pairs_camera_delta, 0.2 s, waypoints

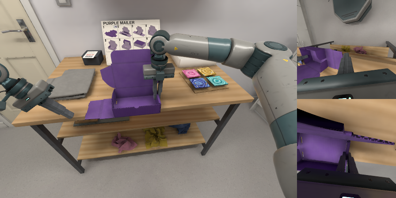R 42 -13 633, 0 74 67, 99 -9 10, 9. L -339 69 547, 49 56 67, -84 50 20, 0. Base. Camera 461, 0 -74 -67

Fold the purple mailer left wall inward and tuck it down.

R: position x=+0 y=+0 z=+1 rotation rx=+0.3 ry=+0.0 rz=+0.0 grip=-9 | L: position x=+1 y=+30 z=+27 rotation rx=+0.0 ry=-0.3 rz=+0.3 grip=+40 | base forward=+0 left=+0 turn_left=+0.0
